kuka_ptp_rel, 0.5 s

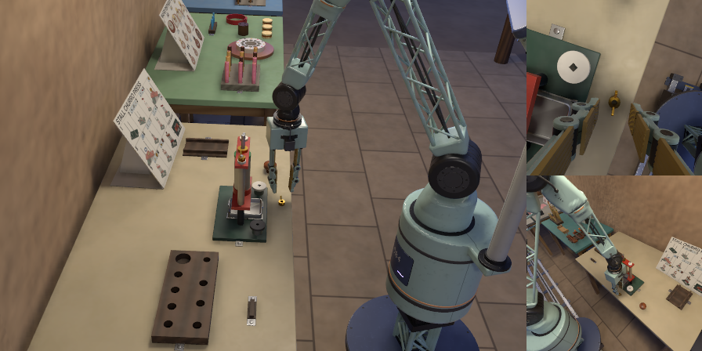R joints 35 26 136 0 18 60, 455 -294 85, 0 0 -100, -100 9 0, 46. Torso joints 26. Base. Camera 932 1166 1185, -22 -79 -57, -97 24 4

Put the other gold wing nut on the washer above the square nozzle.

PTP_REL {A1 0.11, A2 4.95, A3 1.21, A4 0.14, A5 -6.11, A6 2.29}
